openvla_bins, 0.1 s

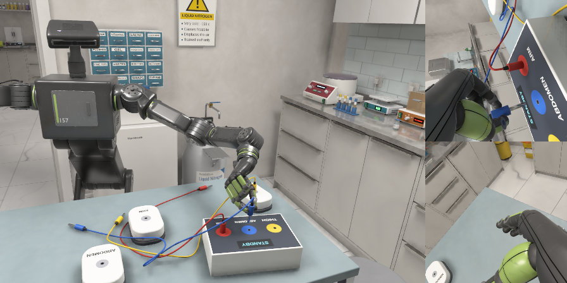R -653 -87 869, 71 69 -14, -63 53 -57, 96, tips 15 -12 123, 21 106 124, 4 106 125, -13 107 122, -28 104 102. L 100 177 874, 40 80 -44, 86 -15 49, 4, tips 17 -34 124, 16 -60 125, 7 -45 65, -10 -43 58, -21 -41 52. Base. Camera 608, 3 -94 -35

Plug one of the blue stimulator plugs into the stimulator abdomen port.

128 128 128 128 128 128 255 128 128 128 128 128 128 128 128 128 128 128 128 128 128 128 128 129 129 121 129 126 0 128 128 128 128 128 128 128 128 128 128 128 128 128 128 128 128 128 128
